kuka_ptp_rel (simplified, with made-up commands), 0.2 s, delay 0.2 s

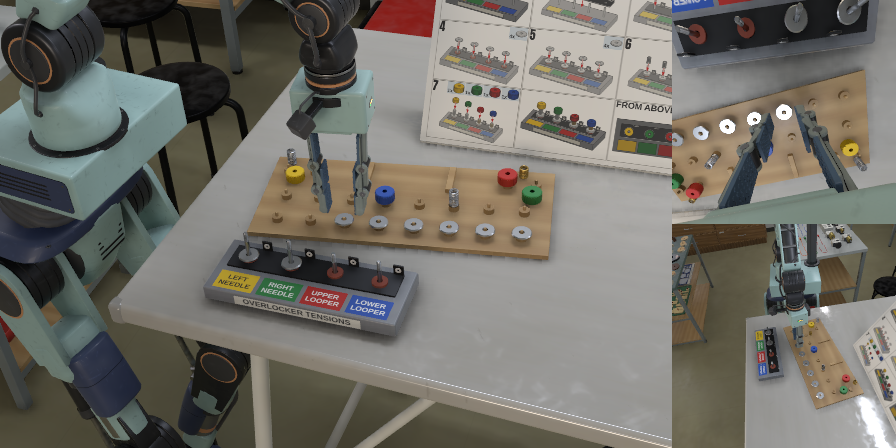R joints -3 19 0 113 0 48 -102, 462 21 58, 0 0 -100, -96 -27 0, 35. Torso joints 397. Base. Camera 1003 -885 870, -40 66 -63, 88 46 -8

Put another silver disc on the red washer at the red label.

PTP_REL {A1 -0.01, A2 0.72, A3 0.04, A4 0.20, A5 -0.04, A6 -0.91, A7 0.08}
